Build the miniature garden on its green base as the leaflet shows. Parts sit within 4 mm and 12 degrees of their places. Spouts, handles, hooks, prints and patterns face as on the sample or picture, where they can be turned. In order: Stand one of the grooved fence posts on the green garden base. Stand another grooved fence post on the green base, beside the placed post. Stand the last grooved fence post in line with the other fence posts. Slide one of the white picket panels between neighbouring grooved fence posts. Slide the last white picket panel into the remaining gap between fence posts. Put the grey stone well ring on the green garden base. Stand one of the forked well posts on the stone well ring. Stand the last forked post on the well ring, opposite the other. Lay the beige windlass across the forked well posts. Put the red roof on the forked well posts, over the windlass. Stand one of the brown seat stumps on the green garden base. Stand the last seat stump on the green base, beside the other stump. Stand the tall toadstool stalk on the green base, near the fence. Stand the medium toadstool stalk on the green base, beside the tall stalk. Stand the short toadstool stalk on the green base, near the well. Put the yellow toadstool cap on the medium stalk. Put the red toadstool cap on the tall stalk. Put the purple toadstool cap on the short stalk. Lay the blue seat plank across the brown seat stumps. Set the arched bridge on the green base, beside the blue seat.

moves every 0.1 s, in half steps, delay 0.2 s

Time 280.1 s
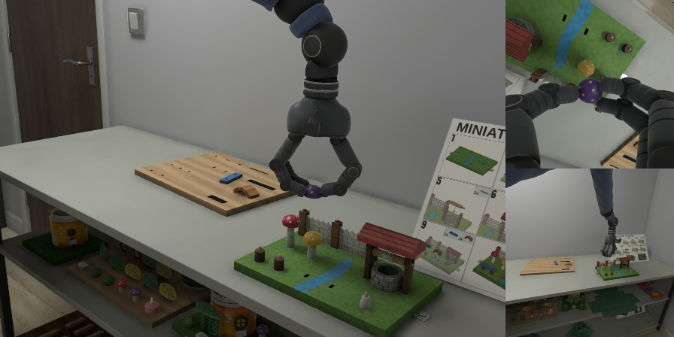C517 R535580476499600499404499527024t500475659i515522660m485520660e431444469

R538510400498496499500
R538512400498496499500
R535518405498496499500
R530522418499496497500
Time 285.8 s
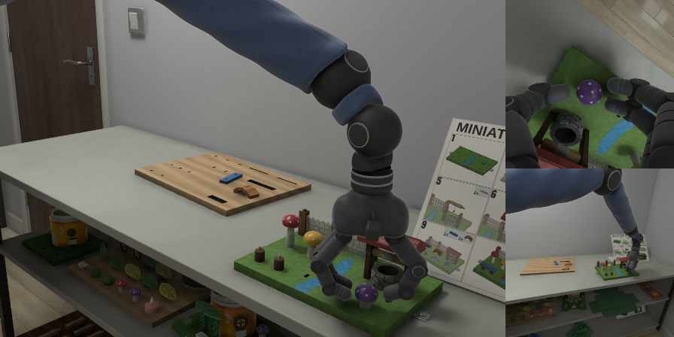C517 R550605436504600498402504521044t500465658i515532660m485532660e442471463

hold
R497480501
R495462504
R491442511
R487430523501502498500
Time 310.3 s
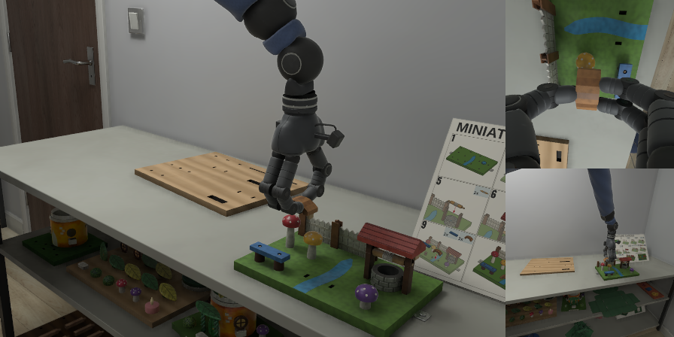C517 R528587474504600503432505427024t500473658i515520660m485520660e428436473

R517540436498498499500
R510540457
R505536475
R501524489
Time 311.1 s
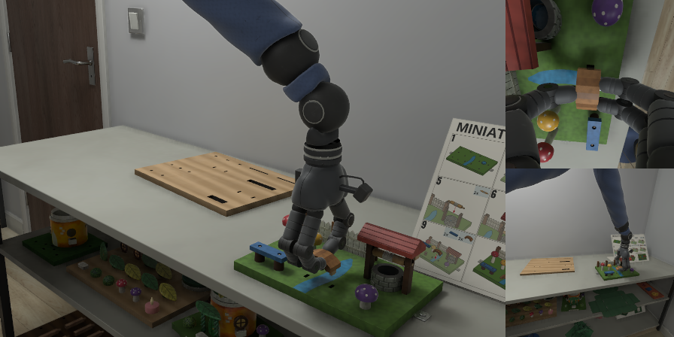C517 R534601455504600502434504425024t500473658i515520660m485520660e434448470

hold
hold
R497496501
hold
R497496501
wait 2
R498504499
R498512499
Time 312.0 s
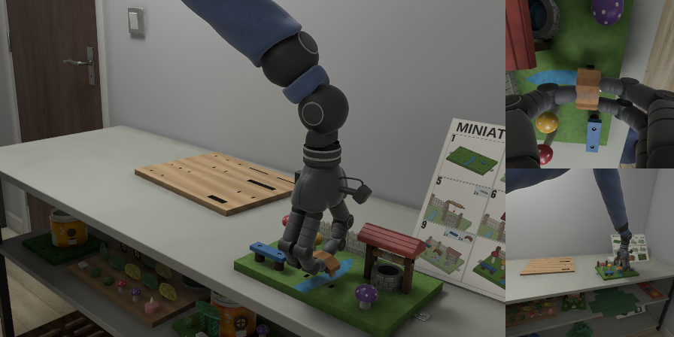C517 R534601456504600502433504425024t500473658i515520660m485520660e435448470

R497516501
R497514501
R498510499
R498506499
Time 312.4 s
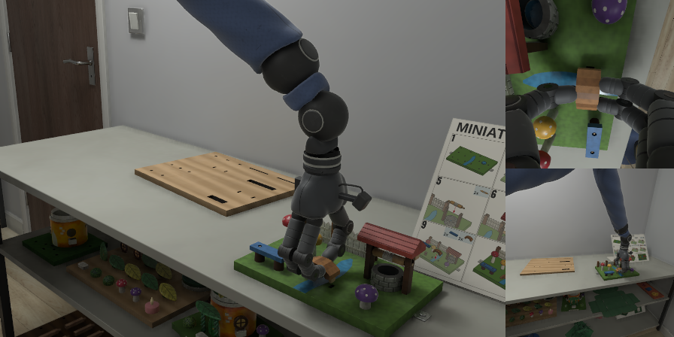C517 R534605456504600502433504425024t500473658i515520660m485520660e436450469

R498506499
R498506499
R497508501
R497508501
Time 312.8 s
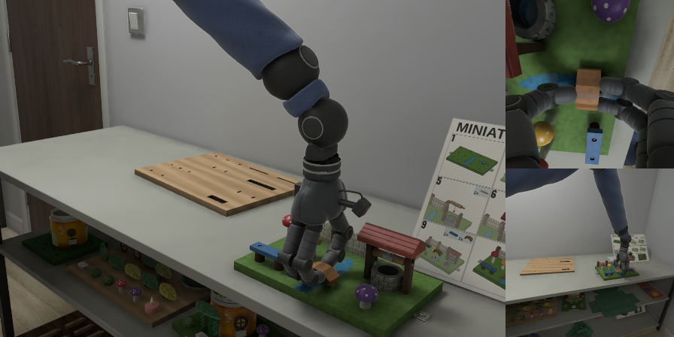C517 R534607456504600502433504425024t500473658i515520660m485520660e436452469

R497504501
hold
hold
Rt500508497i500493497m500492496
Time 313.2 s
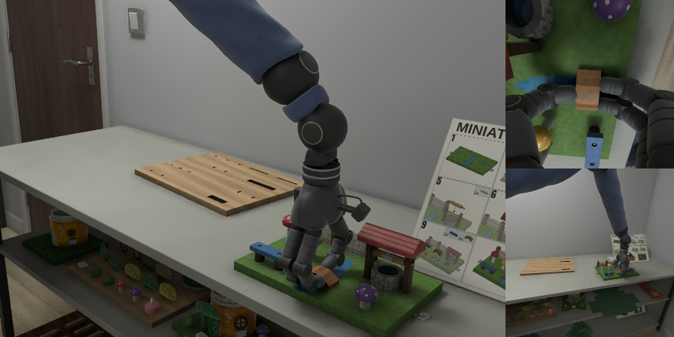C517 R534608456504600502433504425025t500473659i515521660m485520660e437453469

Rt500503499i500497499m500497499
Rt500499500i500501500m500501500
Rt500498500i500502500m500502500
Rt500497500i500503500m500503500
Rt500496500i500504500m500504500
Rt500494500i500509500m500510500
Rt500497500i500507500m500508500
Rt500499500m500505500
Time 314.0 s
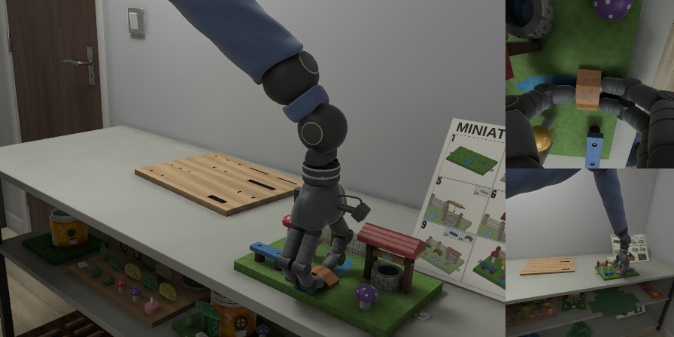C517 R534609456504600502433504425033t500469659i515524660m485524660e437453469

Rt500501500
hold
Rt500501500
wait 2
R495482497t500495503i500508506m500508506
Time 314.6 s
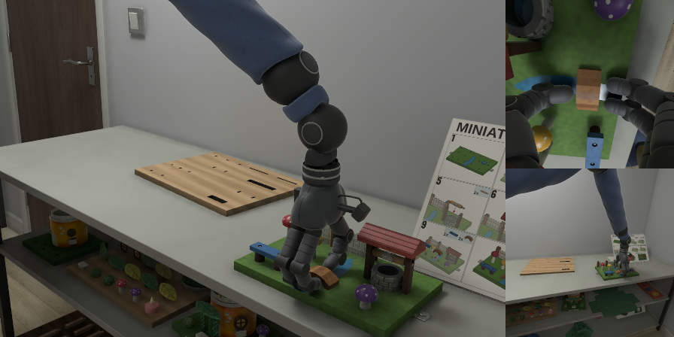C517 R534609456504600502433504425040t500468658i515530660m485531660e437453469

R494464494t500491512i500512516m500512516
R491444492t500479517i500523516m500522516
R488430489t500481514i500517511m500517511
R486414488i500512504m500512504
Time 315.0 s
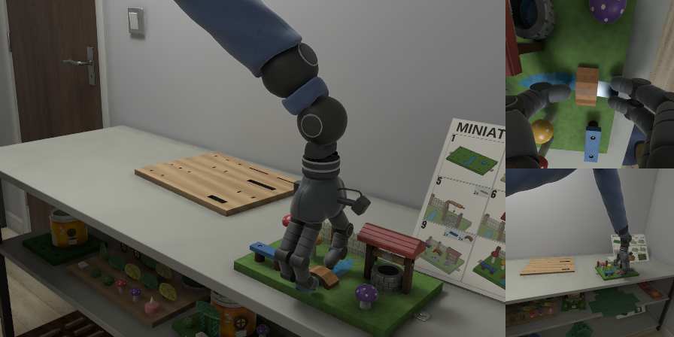C517 R533602455504600502433504425064t500458669i515544674m485544674e434448469

R485400485m500505501
R485396485
R484398484t500499499
R485410485
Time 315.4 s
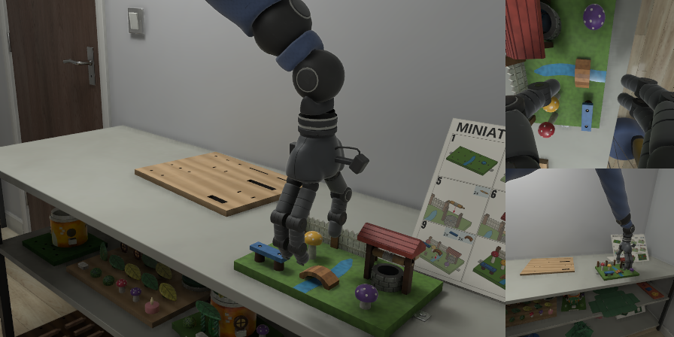C517 R530583452505600502433505425088t500444677i515555678m485555678e427435471

R489424487
R491440491t500499500
R492452493
R493468496
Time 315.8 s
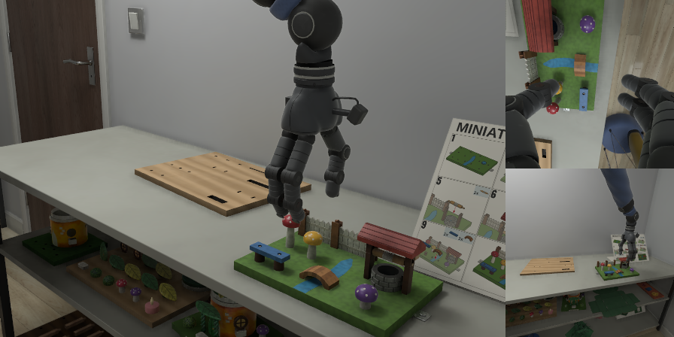C517 R528566449505600502433505426089t500443676i515555678m485555678e420426473

R495478497
R497488498
hold
hold
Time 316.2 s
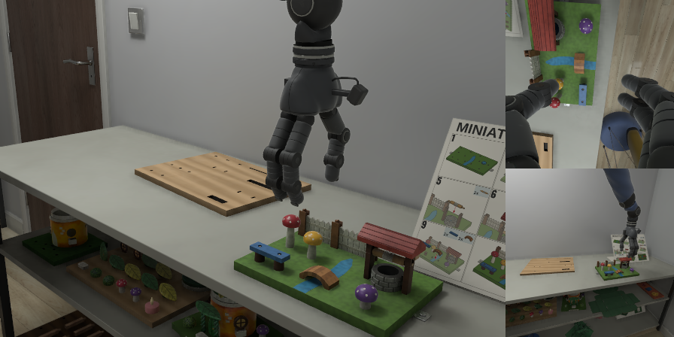C517 R528562449504600502433504426090t500443676i515555678m485555678e418424473

hold
hold
hold
hold
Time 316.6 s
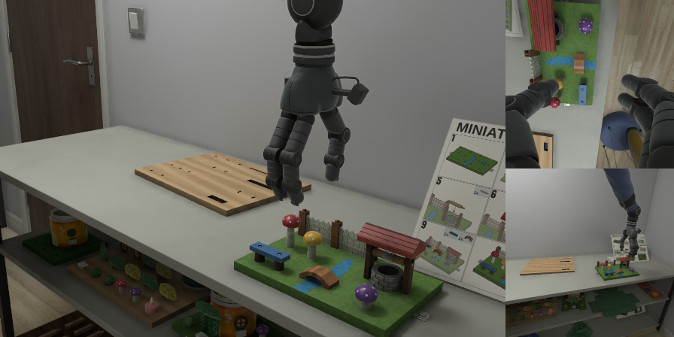C517 R528562449504600502433504426090t500443676i515555678m485555678e418424473

hold
hold
hold
hold
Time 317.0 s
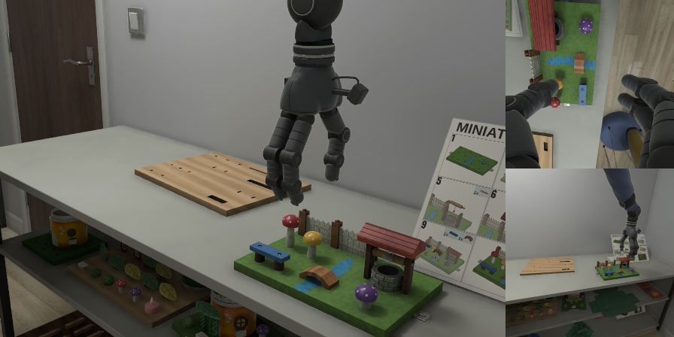C517 R528562449504600502433504426090t500443676i515555678m485555678e418424473

done
